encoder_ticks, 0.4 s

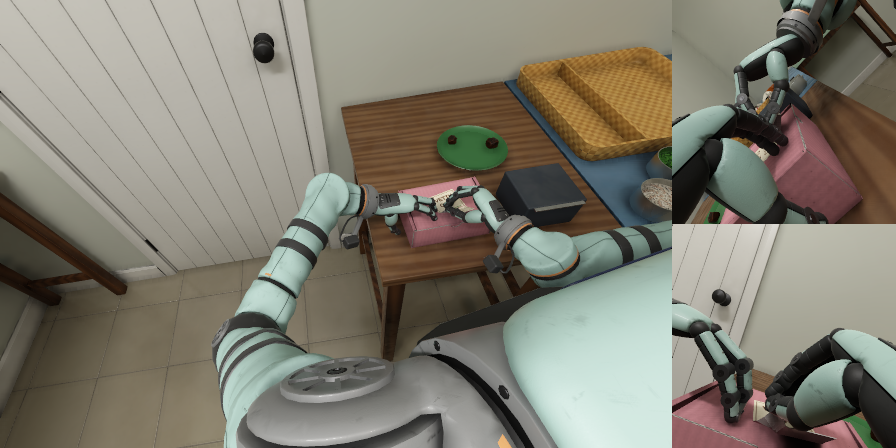R joints 21 41 -69 122 -34 -76 140, 396 -70 90, 65 44 -62, 75 -22 62, 0, tips 12 36 103, 17 42 103, 3 44 104. L joints 35 26 -39 86 118 -73 -51, 405 -3 54, -7 -44 -90, 14 88 -45, 66, tips 12 0 104, 17 -79 105, 4 -78 105. Torso joints 289. Base. Camera 50 226 614, 59 -11 -80, -30 -95 -9
2284,2512,1257,3431,1660,1178,3639,0,12,36,103,17,42,103,3,44,104,2444,2349,1600,3022,3386,1217,1464,66,12,0,104,17,-79,105,4,-78,105,289,0,0,2048

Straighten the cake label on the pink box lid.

2287,2522,1257,3437,1662,1189,3640,0,14,49,97,17,36,101,4,41,102,2449,2347,1593,3013,3375,1217,1471,52,12,0,104,17,-79,106,3,-68,106,289,0,0,2048
